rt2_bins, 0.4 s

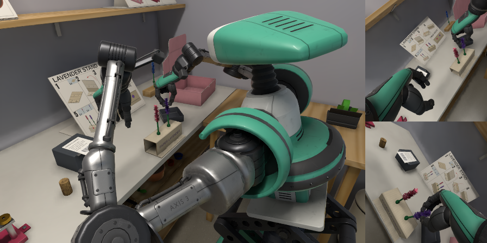R 483 -72 173, 6 -15 -99, 92 38 0, 7, tips 15 34 124, 23 57 126, 6 55 126, -10 41 60, -22 40 55. L 423 218 251, -4 -6 -100, -92 38 1, 35, tips 15 -22 125, 24 -72 125, 6 -72 125, -9 -40 66, -21 -39 59. Base. Camera -11 615 556, 46 -75 -49, -86 -51 -2

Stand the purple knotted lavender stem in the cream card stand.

0 125 129 127 128 128 128 255 128 128 128 128 128 128 128 128 128 128 128 128 128 128 128 128 128 128 128 128 128 161 128 128 128 128 128 128 128 128 128 128 128 128 128 128 128 128 128 128
